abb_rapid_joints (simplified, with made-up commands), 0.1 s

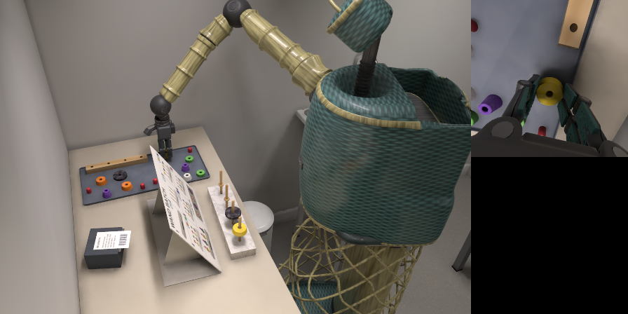R joints 122 47 22 102 -72 -46 19, 711 -427 924, 0 0 -100, 25 -97 0, 44. Torso joints 767. Base. Camera 453 1080 2058, -3 -79 -61, -100 3 1
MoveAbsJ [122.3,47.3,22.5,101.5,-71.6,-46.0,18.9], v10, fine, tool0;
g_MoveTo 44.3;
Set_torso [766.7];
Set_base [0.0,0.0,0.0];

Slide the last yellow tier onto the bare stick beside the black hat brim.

MoveAbsJ [124.8,47.1,22.2,104.5,-72.1,-47.0,21.4], v150, fine, tool0;
g_MoveTo 33.4;
Set_base [-0.1,0.0,0.0];
